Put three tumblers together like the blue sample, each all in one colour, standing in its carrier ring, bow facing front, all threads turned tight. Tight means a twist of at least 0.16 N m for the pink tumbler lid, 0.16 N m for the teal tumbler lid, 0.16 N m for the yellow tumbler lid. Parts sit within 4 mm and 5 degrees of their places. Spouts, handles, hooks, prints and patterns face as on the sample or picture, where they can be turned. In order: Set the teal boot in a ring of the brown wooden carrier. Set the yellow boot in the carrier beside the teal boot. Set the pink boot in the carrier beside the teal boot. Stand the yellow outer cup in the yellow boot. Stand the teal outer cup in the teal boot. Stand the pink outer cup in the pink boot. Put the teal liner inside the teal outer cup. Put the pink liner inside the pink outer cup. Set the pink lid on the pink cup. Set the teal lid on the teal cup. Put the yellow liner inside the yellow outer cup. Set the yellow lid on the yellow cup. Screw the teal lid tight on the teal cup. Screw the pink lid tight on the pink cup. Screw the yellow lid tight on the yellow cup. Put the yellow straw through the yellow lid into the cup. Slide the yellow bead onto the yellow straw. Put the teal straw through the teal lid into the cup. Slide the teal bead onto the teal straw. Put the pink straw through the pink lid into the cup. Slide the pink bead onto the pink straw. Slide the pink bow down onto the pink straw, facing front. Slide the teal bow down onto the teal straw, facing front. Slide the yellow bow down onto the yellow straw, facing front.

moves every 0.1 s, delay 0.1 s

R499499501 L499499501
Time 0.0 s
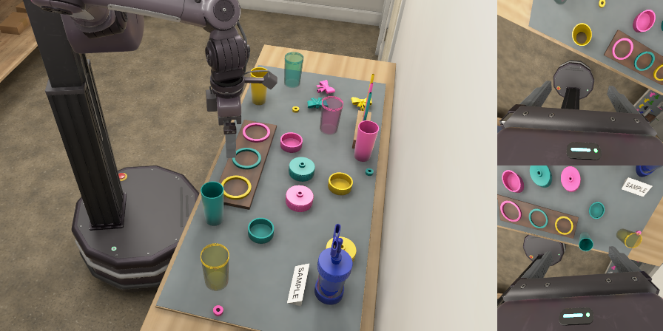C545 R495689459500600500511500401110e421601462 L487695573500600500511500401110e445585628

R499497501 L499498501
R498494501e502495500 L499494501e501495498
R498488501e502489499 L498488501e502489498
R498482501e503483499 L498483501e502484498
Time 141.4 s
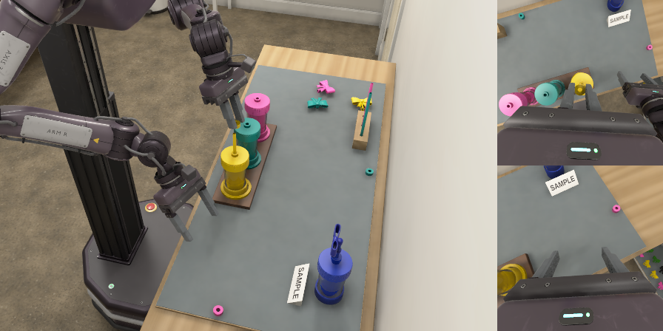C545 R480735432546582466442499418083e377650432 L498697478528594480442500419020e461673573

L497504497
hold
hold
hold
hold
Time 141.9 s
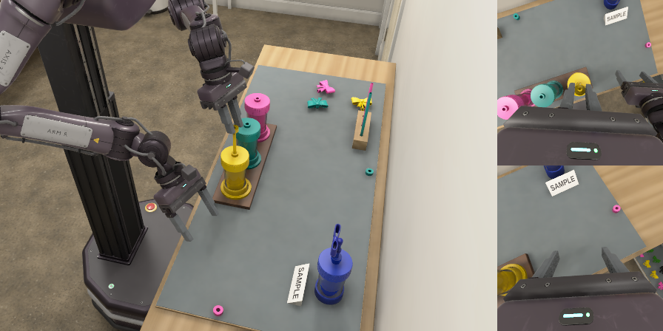C545 R480735432546582466442500419083e377650432 L498698477527594479440500420020e461672572

hold
hold
L499499502
hold
L499500502
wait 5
L500500501
L500502500499500499500
L500503500
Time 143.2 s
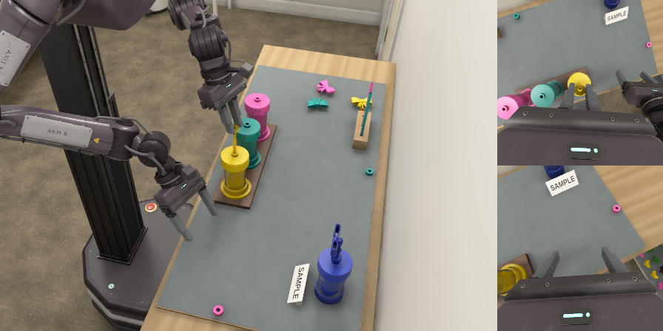C545 R480735432546582466442500418083e377650432 L498699477527594479440500420020e461672572

L499504502
L499504502
L499503501
L499503501
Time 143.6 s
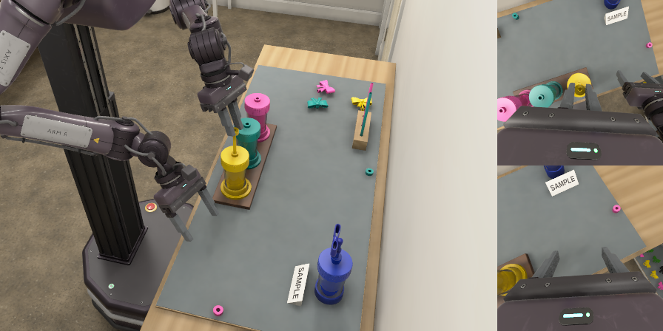C545 R480735432546582466442499418083e377650432 L498701477528594479440500420020e462672574

L499503501
hold
hold
hold
L499506502
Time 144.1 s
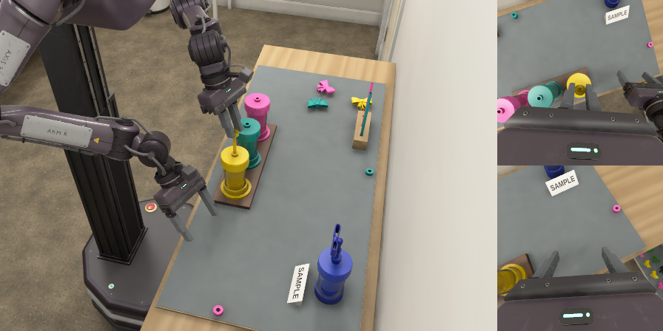C545 R480735432546582466442500418083e377650432 L498702477528594479440500420020e462672574

L499513502
L500518501
L500521501
L499522501
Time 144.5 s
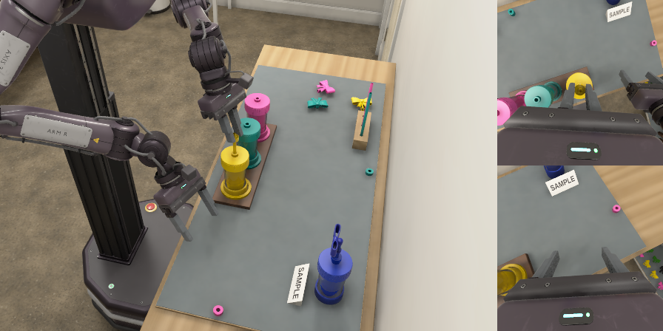C545 R480735432546582466442500418083e377650432 L498707477528594479440500420020e463672575

L499520501
L499514501
L499509501
L499505501
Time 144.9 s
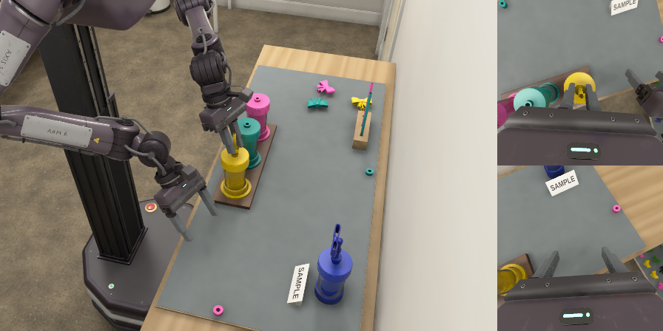C545 R480735432546582466442500419083e377650432 L498715477528594479440500420020e465672577

hold
hold
L499500502500500500513
hold
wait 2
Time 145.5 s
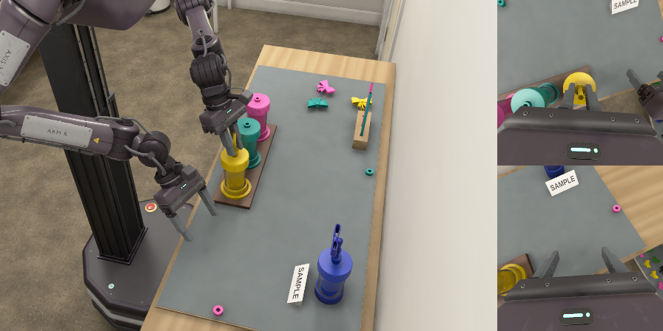C545 R480735432546582466442499418083e377650432 L498717477528593479440500420019e465672577

hold
hold
hold
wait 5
L496495503
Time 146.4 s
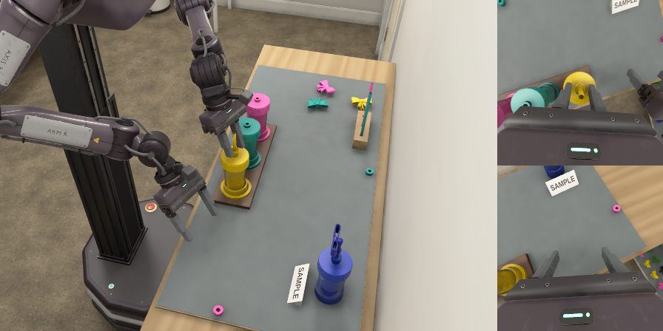C545 R480735432546582466442500418083e377650432 L498717477528594479440500420032e465672577

L490489508
L486485518500499500500
L486482530500497499500
L494481539500496499500
